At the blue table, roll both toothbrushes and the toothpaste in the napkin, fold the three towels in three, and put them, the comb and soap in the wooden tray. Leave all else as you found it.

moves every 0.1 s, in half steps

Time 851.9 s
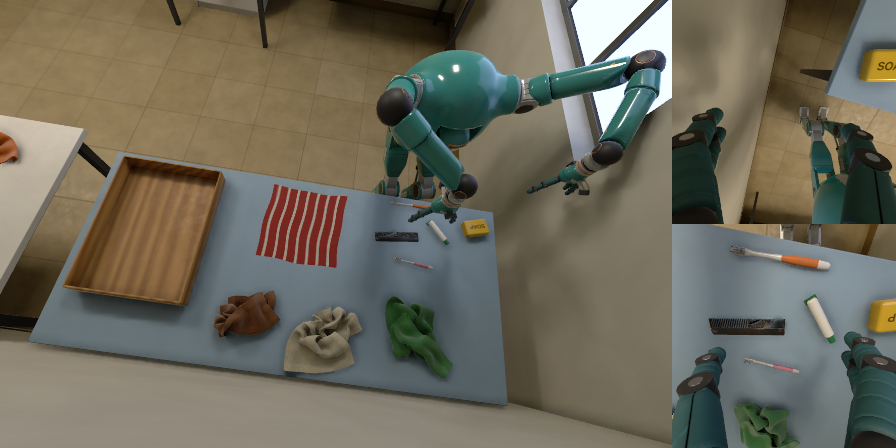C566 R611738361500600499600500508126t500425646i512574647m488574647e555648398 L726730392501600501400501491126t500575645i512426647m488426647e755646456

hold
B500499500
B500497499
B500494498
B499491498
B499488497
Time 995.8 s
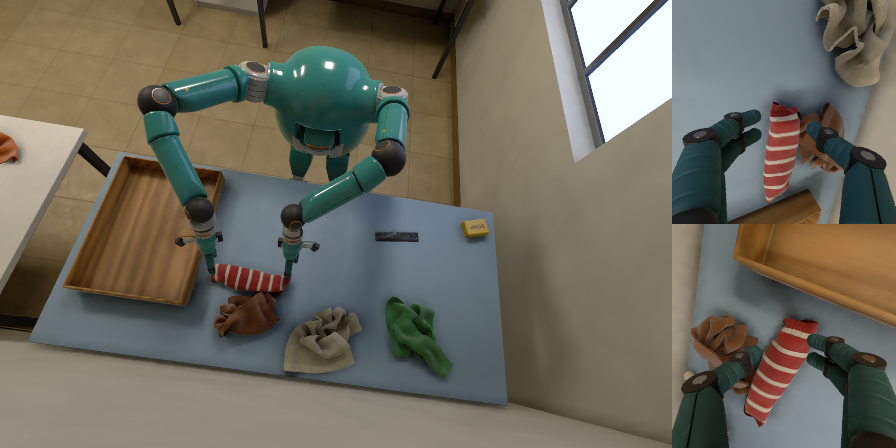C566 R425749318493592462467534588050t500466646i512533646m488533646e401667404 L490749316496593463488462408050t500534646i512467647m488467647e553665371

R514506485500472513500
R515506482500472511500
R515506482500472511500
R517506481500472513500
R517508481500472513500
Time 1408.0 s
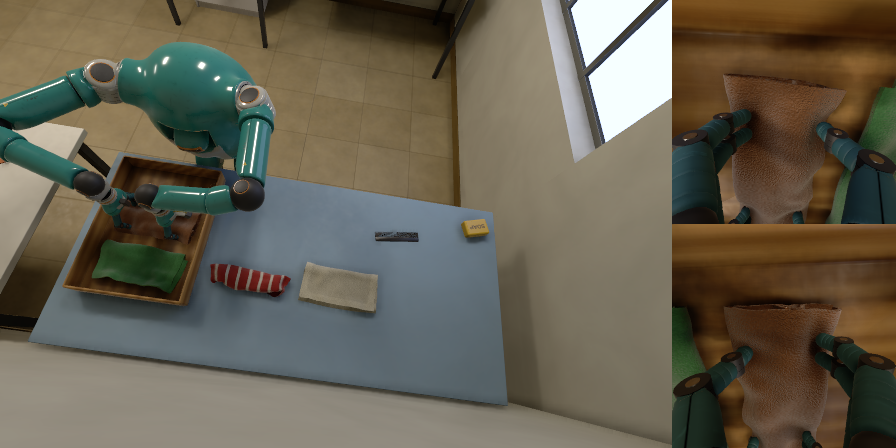C566 R344767365501600501512499599070t500456646i512543647m488543647e279692397 L387768357500600501488501401072t500545646i512456647m488456647e460692353

R500506500 L500504500
Li500499500
hold
Lm500499500
hold
L500502500
R500504500t500497499i500503499m500503500 L500504500t500502500i500497500m500497500
R499504498 L499504498i500496500
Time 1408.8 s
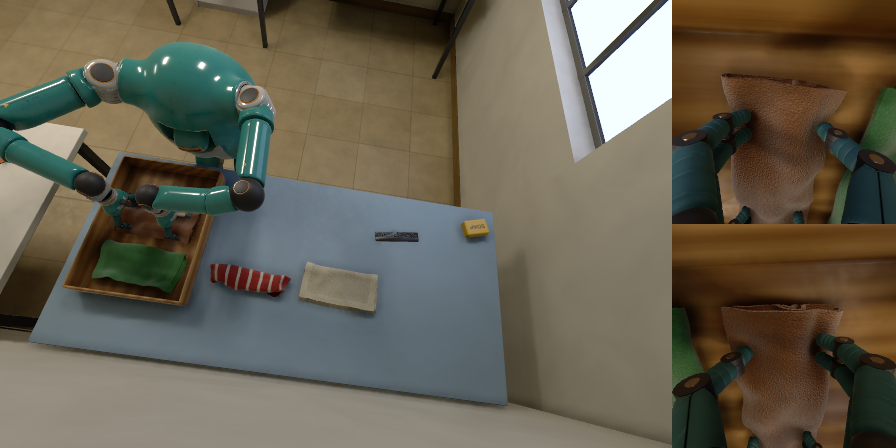C566 R344768365500600502512498599071t500455645i512543646m488543646e279692396 L387769357500600501488501401073t500546646i512455647m488455647e460693353

Rt500495499i500505499m500505500 L501502496t500503500i500495500m500495500
R499502496t500495500i500505500m500506500 L501502496t500503500i500494500m500494500
R499502496i500505500m500506500 L501502496t500503500i500494500m500494500
R499502496i500506500m500507500 L499502496t500504500i500493500m500494500
R499502496i500506500m500507500 L499500496i500494500m500494500
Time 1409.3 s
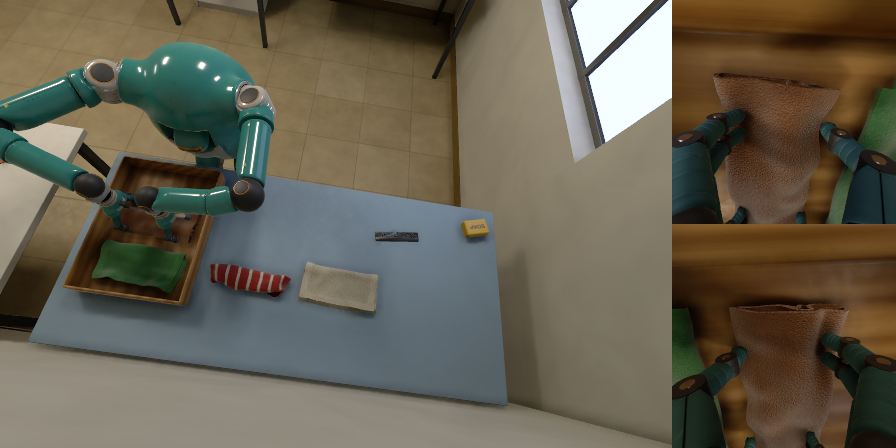C566 R344768363501600502512498599083t500450645i512549646m488549646e279692396 L387769355500600501488502401085t500550646i512448647m488449647e460693353

R501502496t500498500i500507500m500507500 L499500496t500504500i500494500m500494500
R501500496i500506501m500506500 L501500496t500504500i500495500m500494500
R499500496t500496501i500506501m500506500 L501502496t500504500i500495500m500494500
R498502494i500505501m500506500 L498502494t500504499i500494499m500494499
R498502494t500496500i500504500m500505500 L498502494t500503500
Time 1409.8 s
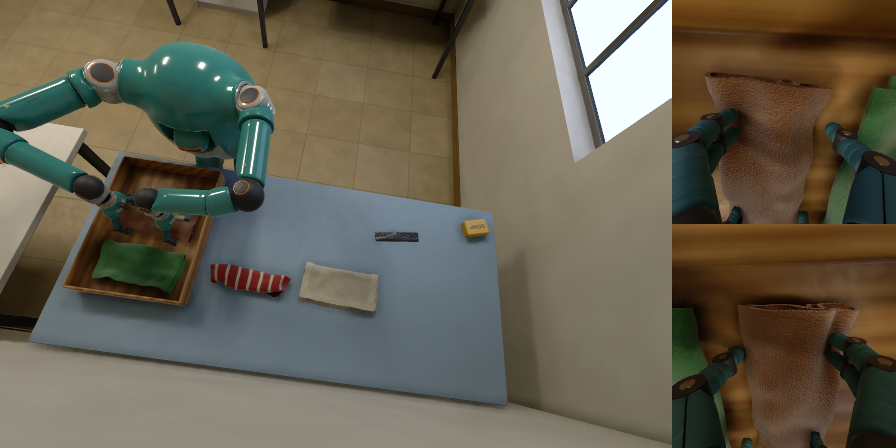C566 R344768362501600502512498599095t500446646i512558647m488557647e280693396 L387769354501600501488501401097t500556645i512441646m488441646e459693353

R499500496 L499500496
R499500498i500501500 Lm500499500
Ri500499500m500500499 L500500500i500500501
Ri500498500 Li500501501m500501501
Ri500497500m500498500 Li500502501m500502501
R500500500t500502500m500497500 L500500500t500498500i500503500m500504500
R500490500i500495500m500495501 L500490500t500497500i500505500m500505500
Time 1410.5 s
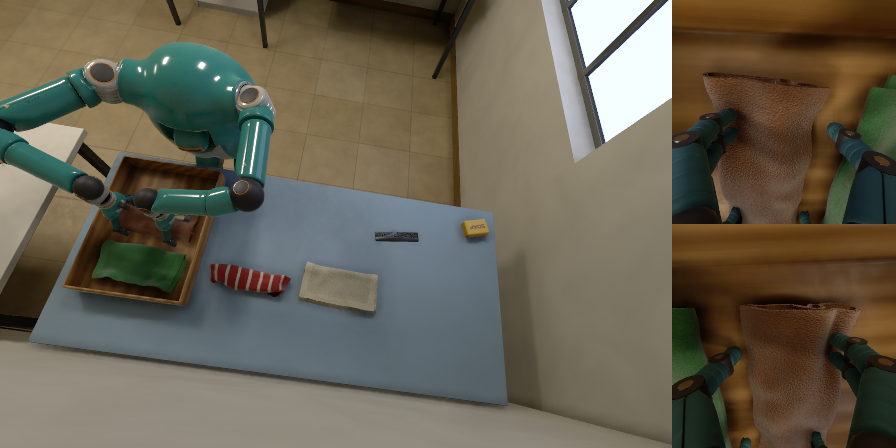C566 R344768362500600502512498599097t500444645i512558647m488558646e280693396 L387769354501600501488501401099t500557646i512441647m488441647e459693353

R500480500i500497501 L500480500i500505500m500505500
R501474502t500499500i500498500 L500474500i500505500m500504500
R501472504498500501500t500501500i500498500m500497500 L501472502i500502500
R501476510496500501500t500506501i500494500m500494500 L501476510496500501500t500501500i500502500m500503500
R503480520492500501500t500503500i500496500m500495500 L501480521492500503500t500493500i500505500m500506500e505476502
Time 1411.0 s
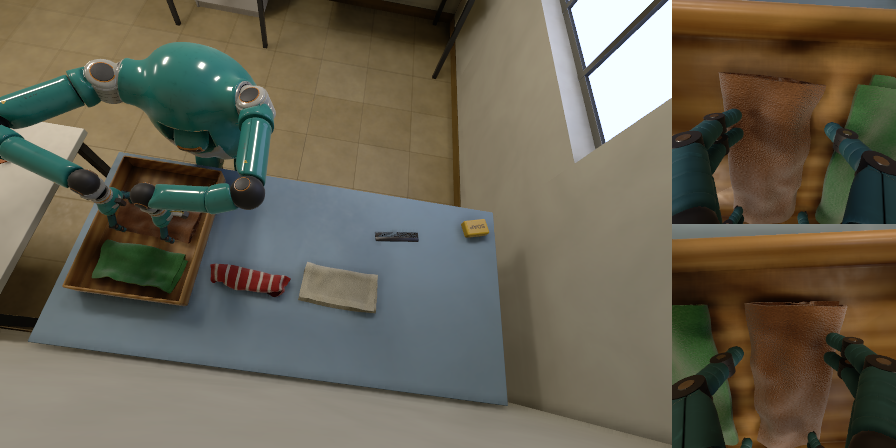C566 R344762363500600500512500599089t500447646i512553647m488552647e279689397 L387763354500600500488500401091t500555646i512446646m488446646e460689353

R506484530490500501500t500503500i500496500m500495500 L503484533490500501500t500497500
R506486536490500501500i500496500m500496500 L506486540490500501500t500497500i500505500m500506500
R506488534490500501500t500502500i500496500 L506490540492500501500t500499500i500505500
R506490530492500501500t500502500e495486510 L503492533492500501500t500498500
R504494518496500501500t500501500m500498500 L500496519494500500500t500497500i500502500
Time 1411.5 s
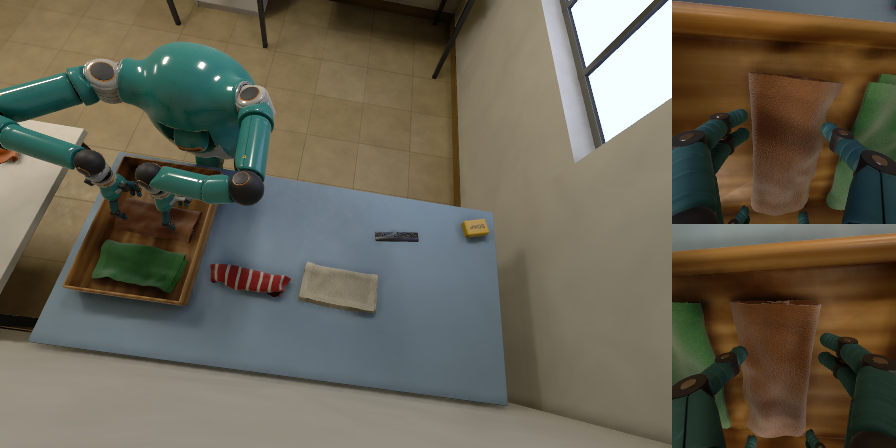C566 R345758371499600490512510599079t500450646i512547647m488547647e277686401 L388759364499600491488491401080t500550646i512453646m488453646e460684354

Rt500507500i500494500m500493500 L500498506t500499500i500502500m500502500
R500502500500500500500t500501500i500499500m500499500 Lt500493500i500506500m500506500
Rt500507500i500494500m500495500 Lt500499500i500502500m500501500
R496498499502500499500t500501500i500499500m500501500 L504498499502500499500t500498500i500502500m500502500
R476476493510500499500i500498500m500498500 L521476488510500499500i500502500m500502500
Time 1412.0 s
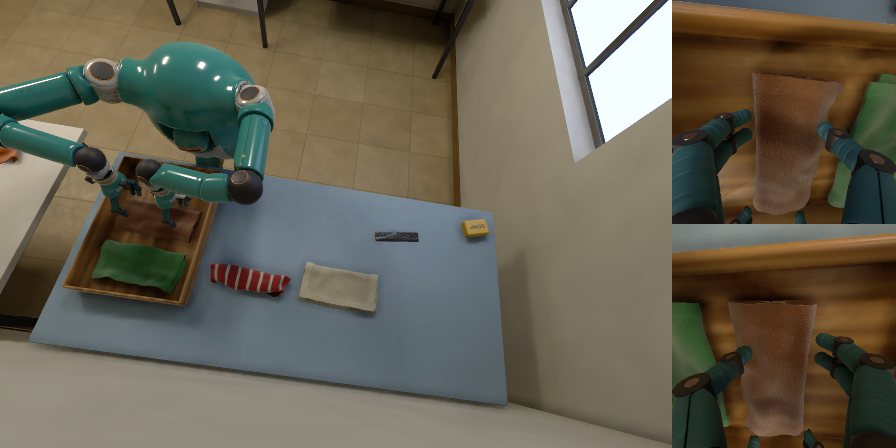C566 R345758372499600490512510599069t500456646i512542647m488542647e276685401 L388758365499599490488490401072t500546646i512457646m488456646e460684354

R452452485520500497500t500502500i500499500 L542454475520500497500t500495500i500505500m500506500
R435458485516500498500t500504500i500497500m500497500 L556460467516500498500t500496500i500502500m500502500
R426478488t500502500i500499500m500499500 L567478468t500498500i500502500m500502500
R421490492 L574490470t500499500i500499500m500499500
R419492493500500500500 L573492468
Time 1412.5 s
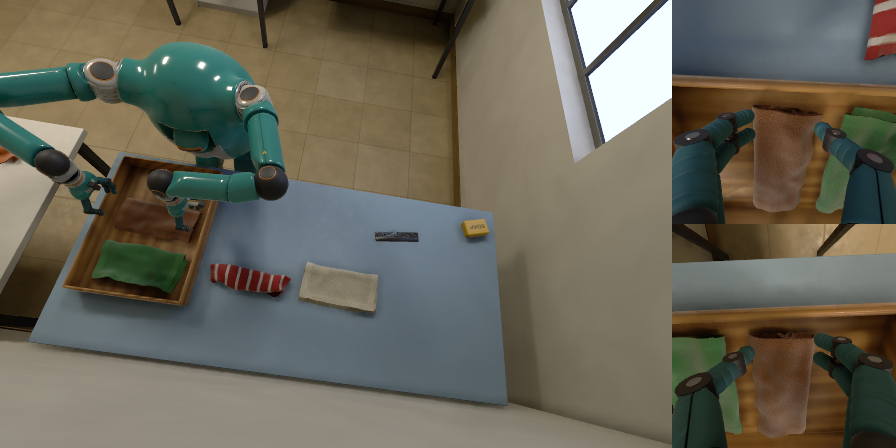C566 R327749369500600500512500599066t500458646i512541647m488541647e269681414 L404750357500600500488500401066t500543646i512460646m488460646e479681358

R428494494 L567494472
R443496495 L553496477
R467498497 L530498487
hold
hold
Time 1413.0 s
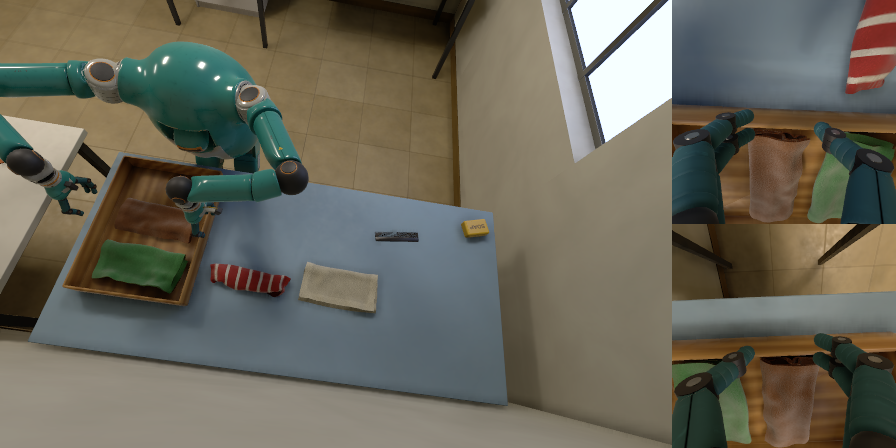C566 R315748368500600500512500599066t500458646i512541647m488541647e266680423 L416749353500600500488500401066t500543646i512459646m488459646e490681362

hold
R517500483492500501500 L481500488492500501500e481492494
R536500468484500502500 L460500476484500503500
R545502459482500502500e516500461 L447500470482500502500
R550502455482500502500 L444500467482500502500
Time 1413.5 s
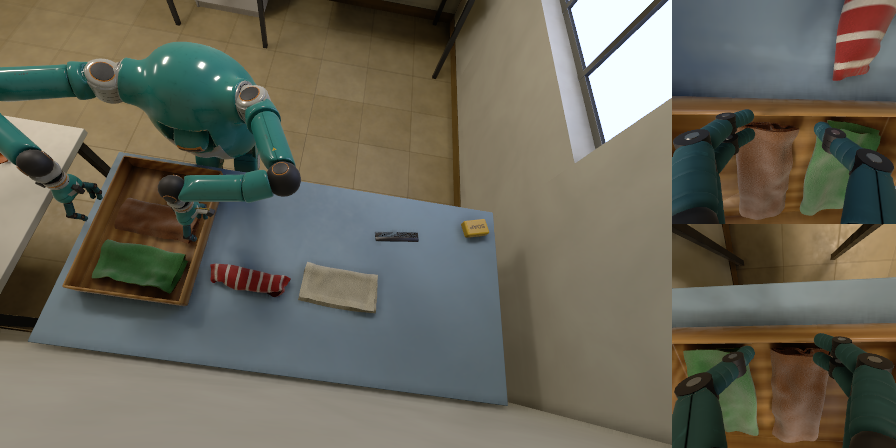C566 R321748362499600491512509599066t500458646i512541647m488541647e268681417 L409749348499600491488491401066t500543646i512459646m488459646e483680359

R553500458482500502500 L441500470482500502500
R555502464482500502500 L439502477482500504500
R561510468480500503500 L435510489480500505500
R563518474478500504500 L433518496478500504500
R554528479478500504500 L441526500475500502500
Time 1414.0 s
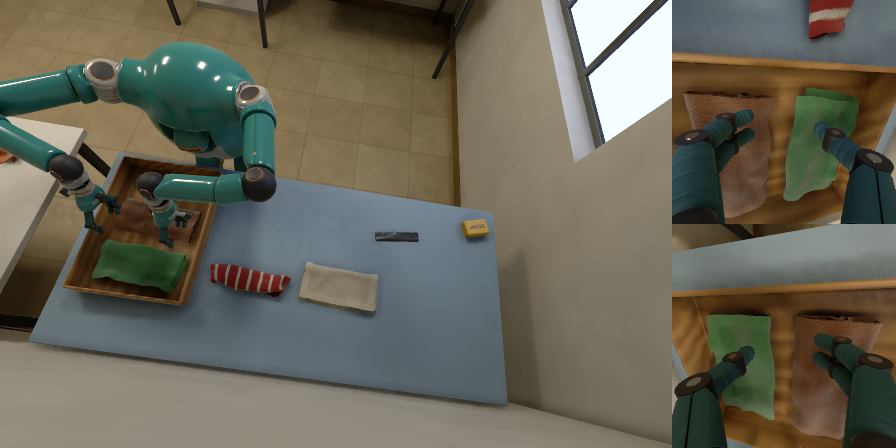C566 R337750352496596473512527595066t500458646i512541647m488541647e275684403 L391752342497596473488473405066t500543646i512459646m488459646e467682355

R541532485477500502500 L456530501478500504500e447508495
R525532493485500501500 L475530502
R508528499e507510489 L492526503496500501500
R500524500 L500526500498500501500
R500522500 L502524499
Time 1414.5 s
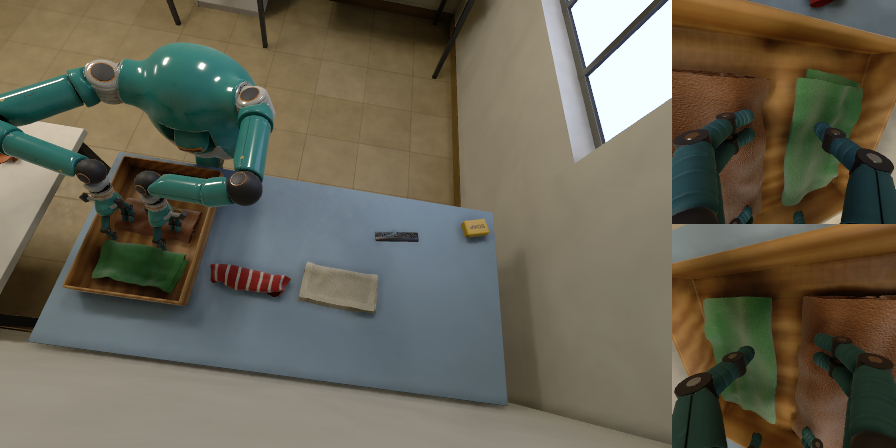C566 R343758349495593463512537592066t500458646i512541647m488541647e278689398 L385759342496593463489463408066t500543646i512459646m488459646e459685354

R500518500 L500518500
R500516500 L500516500
R500512500 L500512500
R498512501 L500512500
R497510499 L500510500
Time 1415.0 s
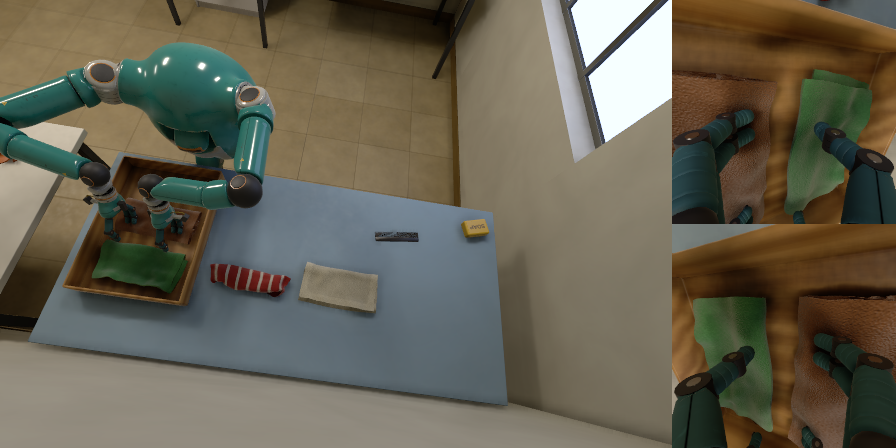C566 R343763349495593463511537592066t500458646i512541647m488541647e278691397 L385763342495593463489463408066t500543646i512459646m488459646e459688353

R499508498 L499508498
R500506500 L499506498
R500506500 L502506499
hold
L500502500
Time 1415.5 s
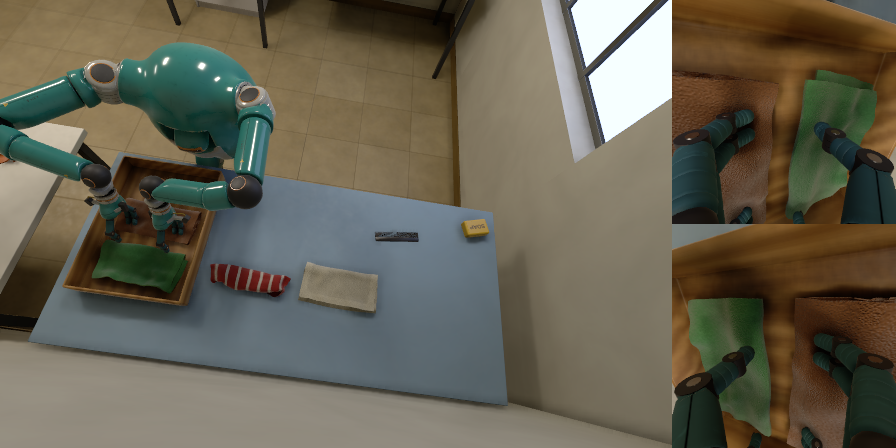C566 R343764349495593463511537592066t500458646i512541647m488540647e279692397 L385765342495593463489463408066t500543646i512459646m488459646e459689353

Rm500501500
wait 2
R500504500 L500502500
R499506498 L500504500
R501504496 L499504496m500499501
R499502492 L499504492
R499502490m500501500 L499502490
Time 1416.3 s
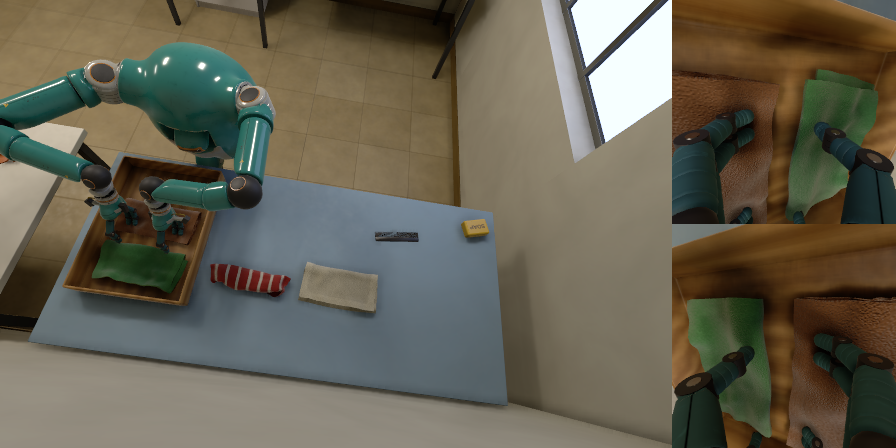C566 R343765349495593463511537592066t500458646i512541647m488541647e279692397 L385766341495593463489463408066t500543646i512459646m488459647e458689353

R499504490i500500499 L499502490
R498502488 L499502490
R498502488 L499502490
R500502489 L499502490i500499501
R500502489 L499502490
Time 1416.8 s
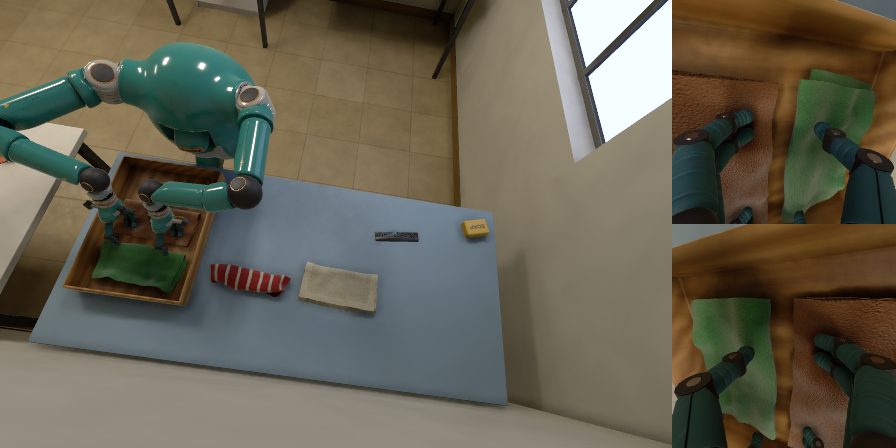C566 R343765346495593463511537592066t500458646i512541646m488542646e279692396 L385766339495593463489463408067t500543646i512459646m488459647e459690353

R499502490i500500501 L499502490i500500501
R499502490 L499502490m500500499
Ri500500501
L499502496i500501500
Rm500499501
hold
R499502498 L499500498
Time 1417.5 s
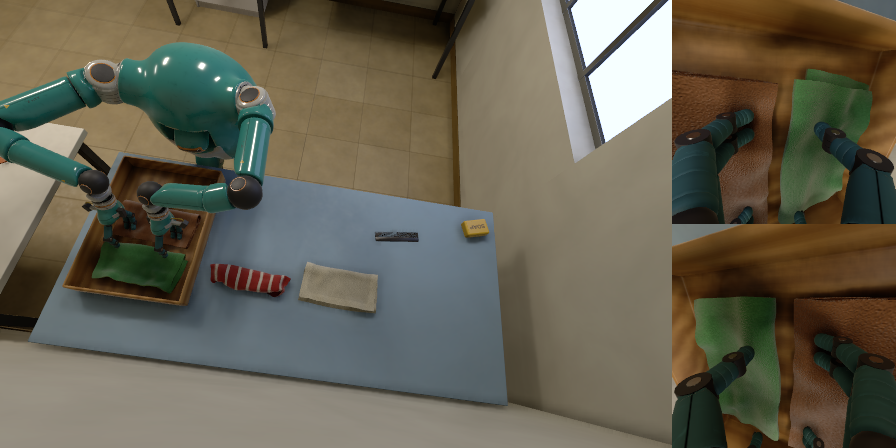C566 R343764344495593463511537592066t500458646i512541647m488541647e280692396 L384766337496593463489463408066t500543646i512459647m488459646e458690353

R499498498 L499496498m500500501
R499492498 L499490498
R499486498m500500499 L499486498i500500499
R499484498 L500482500e499484503
R500480500 L501480502e503480503
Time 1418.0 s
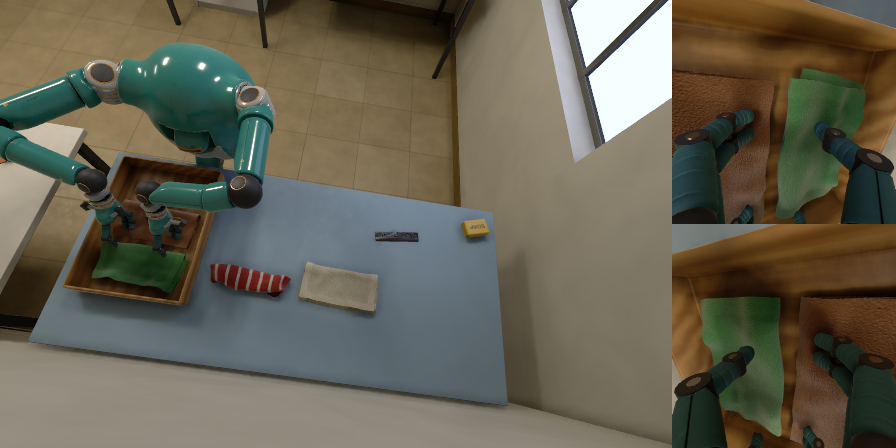C566 R342762344495593463511537592066t500458646i512541647m488541647e279691396 L384763337495593463489463408066t500543646i512459646m488459647e459688353

R501476502502500499500t500496500i500504500m500505500 L501478502502500499500t500504500i500495500m500496500
R505472507510500499500t500488500i500512500m500512500 L503472508510500499500t500512500i500488501m500488500
R508464512518500498500 L505464515518500498500
R512462517522500496500m500508500 L507462521522500496500i500492500
R519466519522500496500i500502500m500503500 L512466523522500496500
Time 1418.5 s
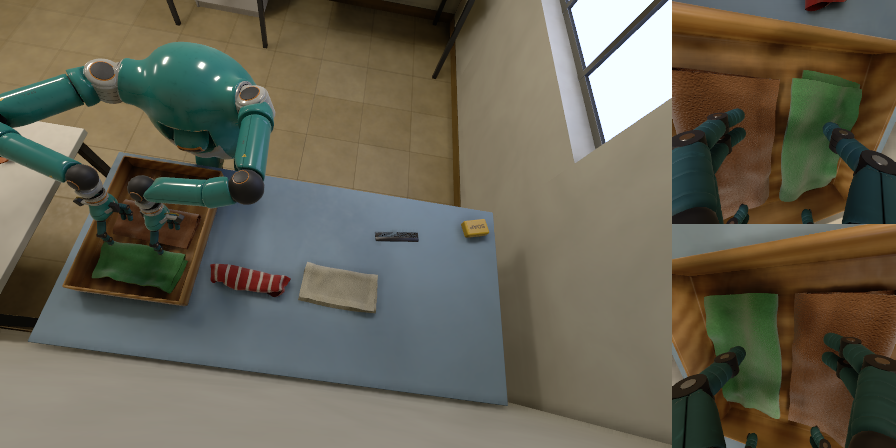C566 R344753347497596474512526596088t500447646i512552647m488552647e280686396 L385754340497596474488474404088t500553646i512448647m488448647e461683354

R531474515518500498500t500491500i500509500m500509500 L525476517518500498500t500509500i500490500m500491500
R545484507515500499500t500483500i500517500m500517500 L539486509516500498500t500517500i500483500m500483500
R562490501515500499500t500482500i500518500m500516501 L557492505514500497500t500519500i500482500m500481500
R577490496515500499500i500513500m500513500 L573492502514500497500t500513499i500488499
R583492494512500498500t500494499i500506499e570498446 L582494499514500497500m500495499
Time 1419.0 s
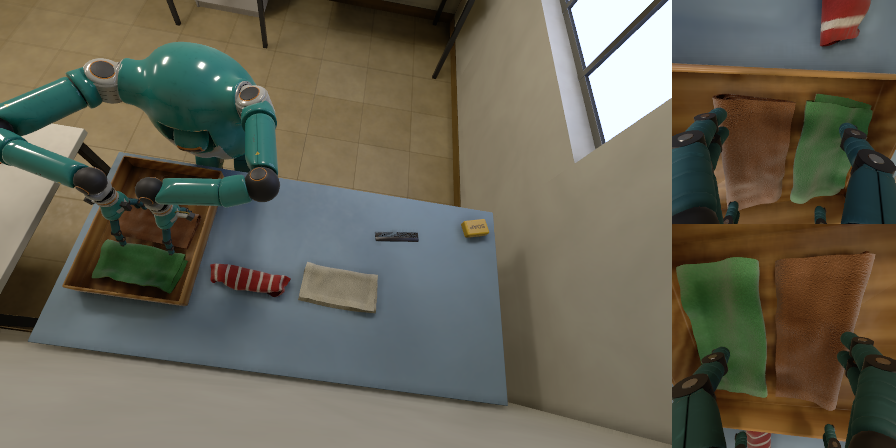C566 R359749349498599489512511599126t500428646i512571647m488570647e292685386 L398750344499599489488489401126t500573646i512428647m488427647e473682356

R581494495512500498500e568496453 L582494497514500497500t500501500e572494519
R569496497514500497500t500499500 L569494497514500497500e560494519
R556496495512500498500 L552494498512500498500e541498515
R530498496508500499500 L527500499508500499500e524502508
L508502499e505498502
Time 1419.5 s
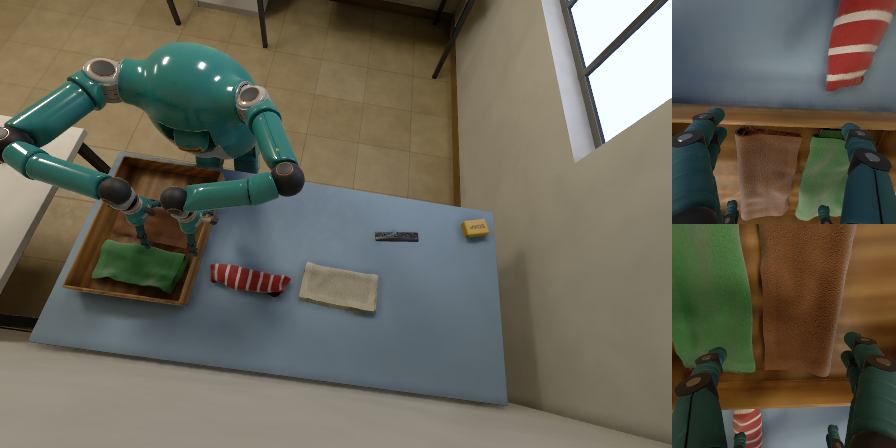C566 R375748349499600501512500599126t500426646i512573646m488573647e307685377 L415749344500600500488500401126t500574646i512427647m488427646e487681361

Le500500500
hold
R500500500
hold
B500501500
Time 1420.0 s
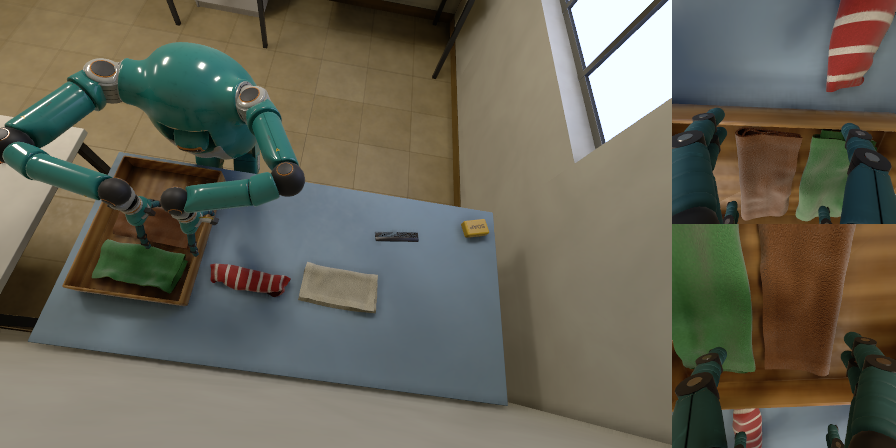C566 R375747349500600500512500599126t500426646i512573646m488573647e307685377 L415749344500600500488500401126t500574646i512427647m488427646e487681361

B500504500
B500507500
B500510500
B500513500
B500516500
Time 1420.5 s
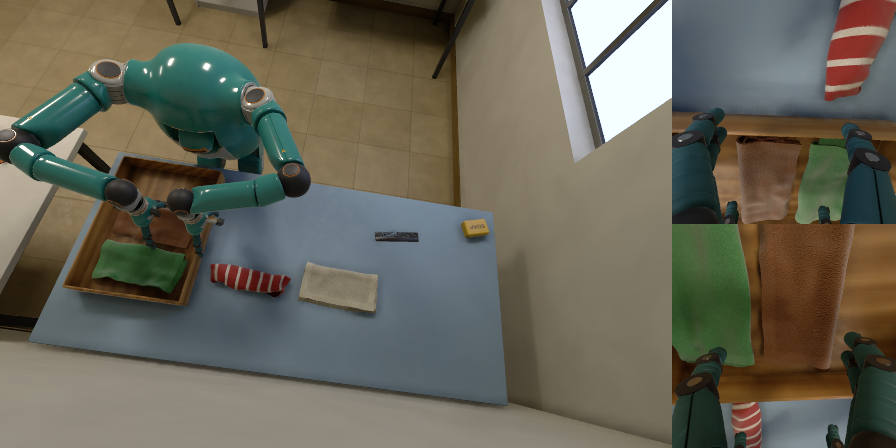C566 R380747348500600500512500599126t500426646i512573646m488573647e311685376 L420749343500600500488500401126t500574646i512427647m488427646e492681360

B500519500
B501521500
B501523500
B500525501
B500528501
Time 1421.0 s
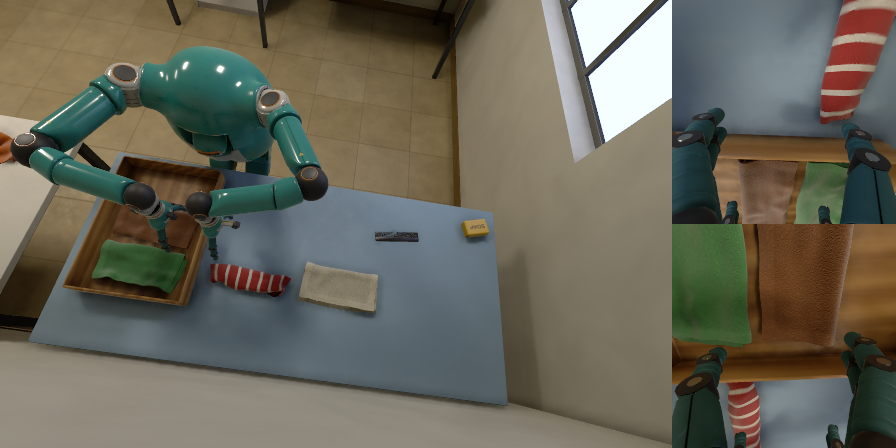C566 R393747346500600500512500599126t500426646i512573646m488573647e323685374 L433749341500600500488500401126t500574646i512427647m488427646e504681358

B500530500
B500532500
B501533500
B501534500
B500536500
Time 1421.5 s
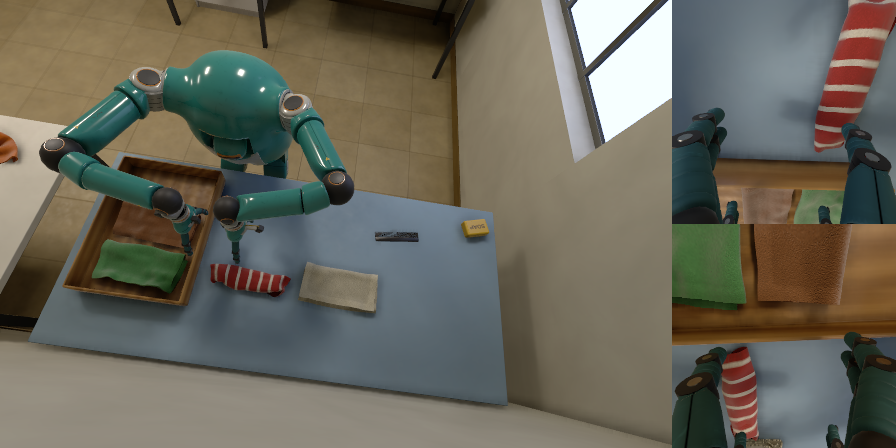C566 R411747343500600500512500599126t500426646i512573646m488573647e340685372 L451749339500600500488500401126t500574646i512427647m488427646e521681356

B500537501
B501538501
B501538500
B500539500
B500539500
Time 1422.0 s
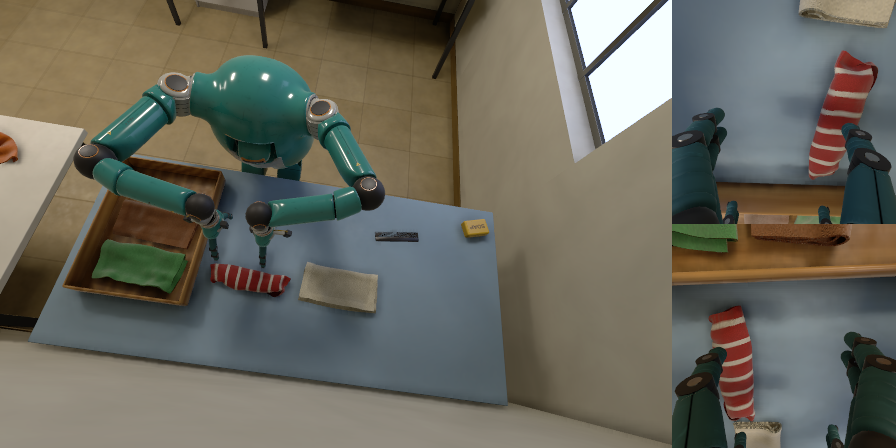C566 R430748341500600500512500599126t500426646i512573646m488573647e362685369 L470749336500600500488500401126t500574646i512427647m488427646e542681353

B500539501
B501539501
B501538500
R500500500 B501537500
B500536500
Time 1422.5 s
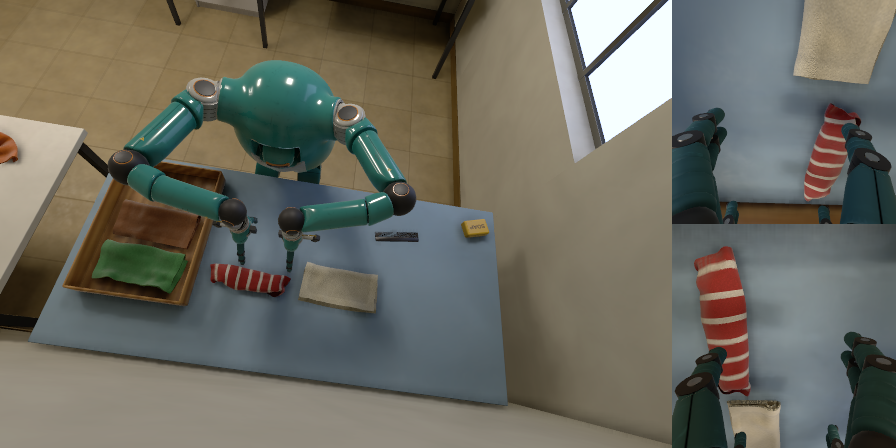C566 R454747338500600500512500599126t500426646i512573646m488573647e383685365 L493749333500600500488500401126t500574646i512427647m488427646e564681350

B500535500
B500534500
B500532501
B501530501
B501529500
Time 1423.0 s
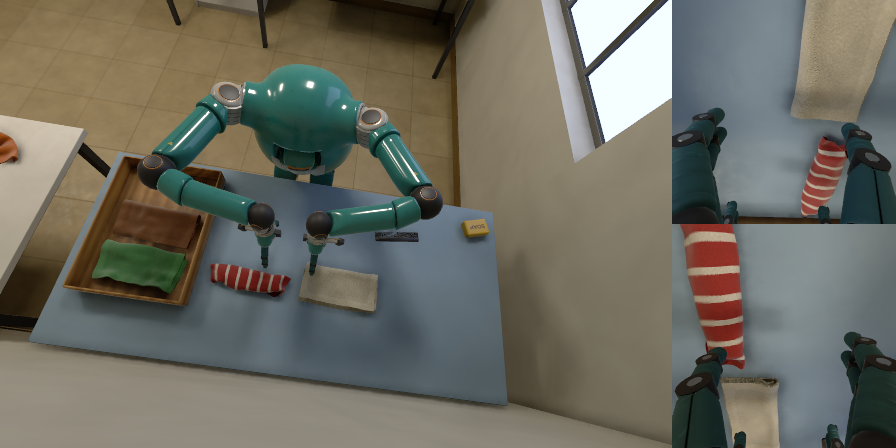C566 R472747335500600500512500599126t500426646i512573646m488573647e401685363 L511749330500600500488500401126t500574646i512427647m488427646e582681348

B500527500
B500525500
B500522500
B500519500
B500516500
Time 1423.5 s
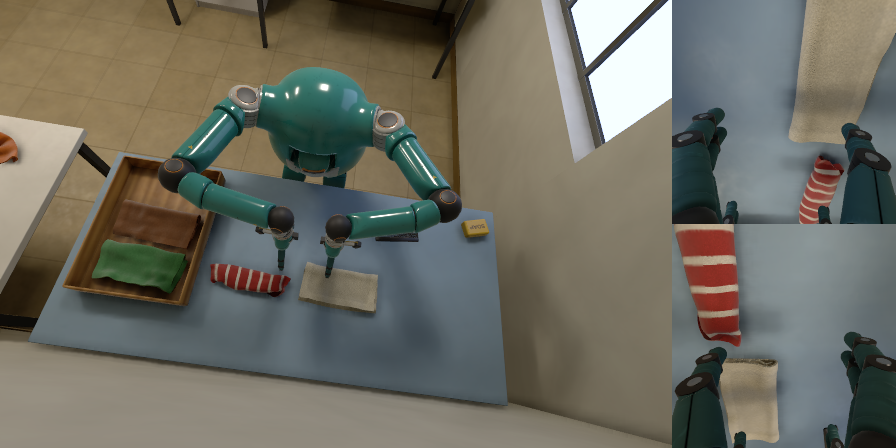C566 R484747334500600500512500599126t500426646i512573646m488573647e414685361 L524749329500600500488500401126t500574646i512427647m488427646e595681346

B500514500
B500512500
B501509500
B501505500
hold
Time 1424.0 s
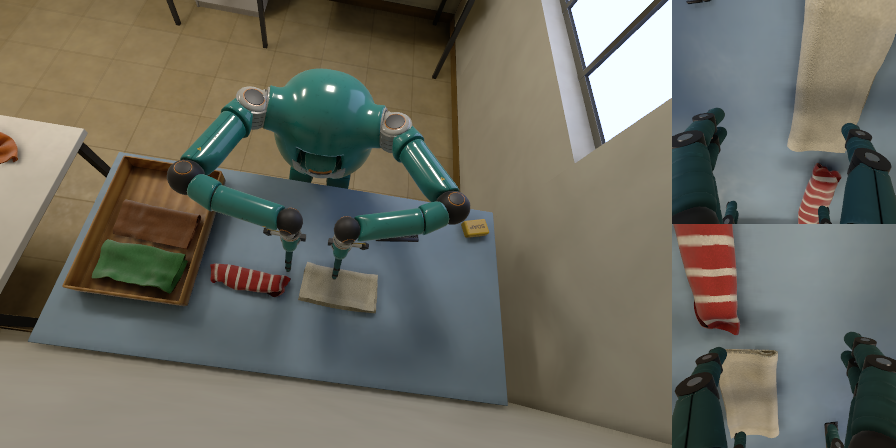C566 R489747333500600500512500599126t500426646i512573646m488573647e420685360 L529749328500600500488500401126t500574646i512427647m488427646e601681345

hold
hold
hold
hold
R522506477t500494497i500506498m500506497 L522504477t500506497i500494497m500494497
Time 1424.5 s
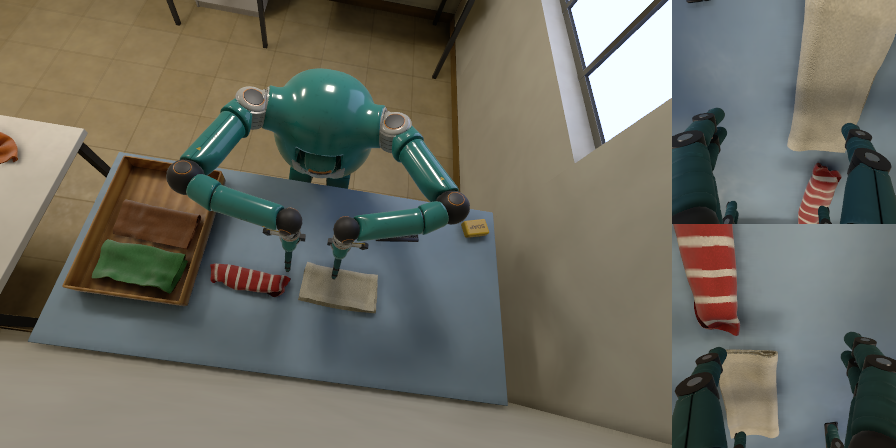C566 R489747332500600500512500599126t500426646i512573646m488573647e420685360 L529749328500600500488500401126t500575646i512427646m488427646e601681345

R543510453t500486491i500514492m500514491 L543510453t500514491i500485492m500486492
R558514437t500486491i500514492m500514491 L558514435t500514491i500486492m500486492
R565514431 L562516429
R566516430i500504497 L564514429
R563516433 L561514432
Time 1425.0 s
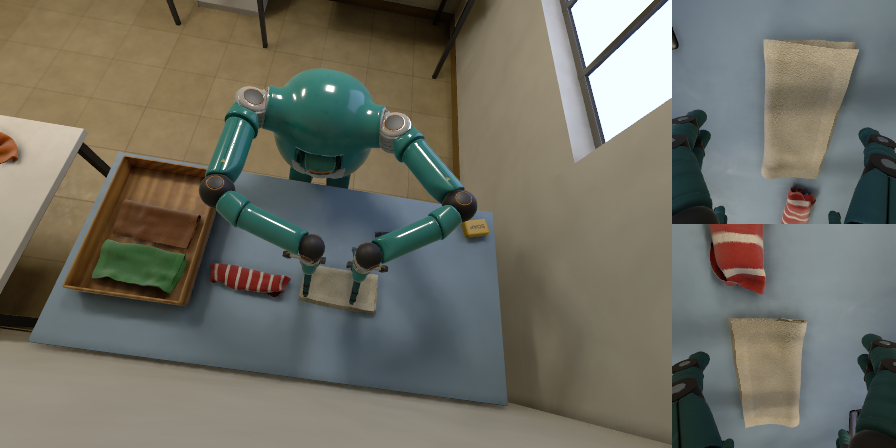C566 R506751315500600501512499599126t500411636i512587638m488587638e440689353 L546753310500600501488501401126t500589636i512413638m488413638e608684348

R554514443 L553512441
R544510455497502499500e566504496 L543510453498502501500
R523504475 L523504475
hold
hold
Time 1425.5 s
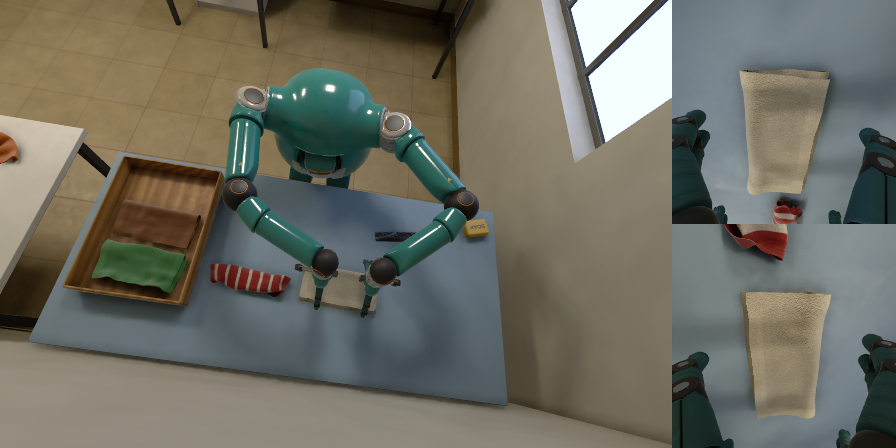C566 R514753307500600501513499599126t500411636i512588638m488588638e455691352 L554754302500600500487500401126t500589636i512412638m488412638e611686349

hold
R499528498t500502502i500497502m500497502 L499528498i500501500m500501500
R499554498t500501500i500498501m500499500 L499554498t500496502i500503502m500504502
R500564500t500505503i500494503m500495503 L497564499t500498502i500501501m500502501
R500558500t500501500i500499500m500501500 L497558497t500495503i500503502m500503502e491520493
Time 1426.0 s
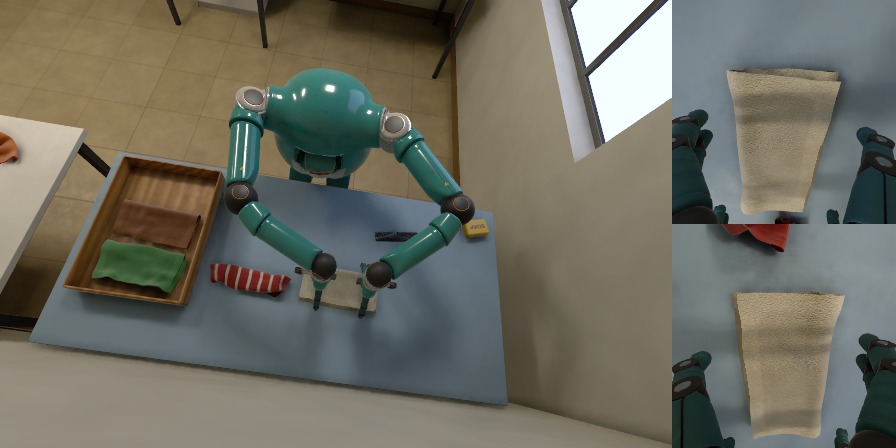C566 R514764307500600500513499599126t500414638i512584640m488585639e455697352 L553765302500600500487500401126t500587638i512414639m488415639e610691348

R500548500t500505503i500496502m500497502 L500546500t500491505i500508504m500507504
R500534500t500509505i500493503m500493503 L500534500t500501500i500499500m500499500
R500524500t500512506i500491504m500490504 L500526500i500498499
R500522500t500497499i500503499m500502500 L500522500t500505497
R500518500 L500518500
